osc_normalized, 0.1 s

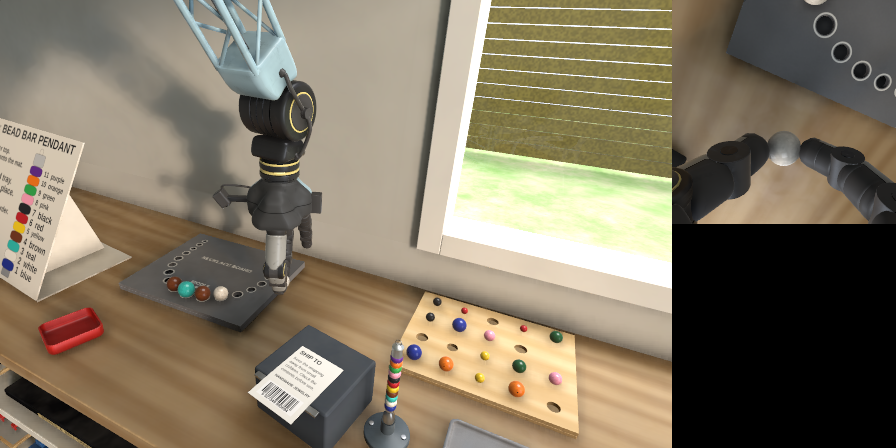R 754 64 89, 0 1 -100, 90 44 1, 21, tips 0 -23 176, 30 111 167, 0 21 178, -30 111 168. Camera 277 -290 480, 79 42 -44, 48 -88 3

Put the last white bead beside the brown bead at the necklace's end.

[-0.028, 0.141, -0.001, -0.008, 0.000, -0.078, 0.92, 0.000, 0.000, 0.000, 0.000, 0.000, 0.000, 0.000, 0.000, 0.000, 0.000, 0.000, 0.000]
